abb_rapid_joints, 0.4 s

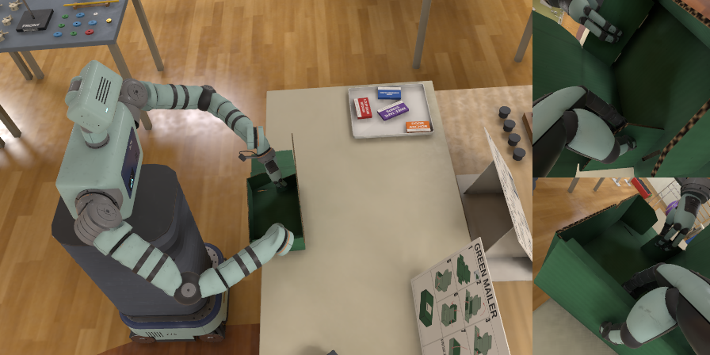R joints 53 38 -40 75 112 -89 -36, 529 -138 45, 1 -3 -100, -4 100 -3, 34, tips 14 22 104, 18 68 105, 4 69 105. L joints 49 39 -46 96 68 -66 1, 538 90 51, 26 11 -96, -40 91 0, 0, tips 12 -32 103, 17 -41 103, 1 -43 104. Torso joints 239. Base. Camera 660 -950 1519, -10 59 -80, 99 2 -11
T_ROB_R: MoveAbsJ [53.2,37.7,-39.7,74.8,112.1,-88.6,-35.7], vmax, fine, tool0;
T_ROB_R: g_MoveTo 34.1;
T_ROB_R: Set_thumb [13.6,21.7,103.7];
T_ROB_R: Set_index [17.7,67.7,105.4];
T_ROB_R: Set_middle [3.9,69.1,105.3];
T_ROB_L: MoveAbsJ [48.8,39.3,-46.4,96.5,68.4,-65.7,1.1], vmax, fine, tool0;
T_ROB_L: g_MoveTo 0.0;
T_ROB_L: Set_thumb [11.6,-32.4,103.1];
T_ROB_L: Set_index [17.0,-41.1,103.4];
T_ROB_L: Set_middle [1.4,-42.6,104.1];
Set_torso [238.6];
Set_base [0.0,0.0,0.0];

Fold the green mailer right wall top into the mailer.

T_ROB_R: MoveAbsJ [53.0,38.0,-39.4,74.1,112.7,-89.0,-36.8], vmax, fine, tool0;
T_ROB_R: g_MoveTo 3.1;
T_ROB_R: Set_thumb [13.8,43.4,97.2];
T_ROB_R: Set_index [17.8,54.8,103.6];
T_ROB_R: Set_middle [4.0,60.0,103.7];
T_ROB_L: MoveAbsJ [48.5,39.0,-46.7,95.0,68.7,-65.0,-0.1], vmax, fine, tool0;
T_ROB_L: Set_thumb [16.9,-61.3,87.1];
T_ROB_L: Set_index [16.1,-23.5,92.7];
T_ROB_L: Set_middle [4.5,-32.1,98.8];
Set_base [0.0,0.1,0.0];
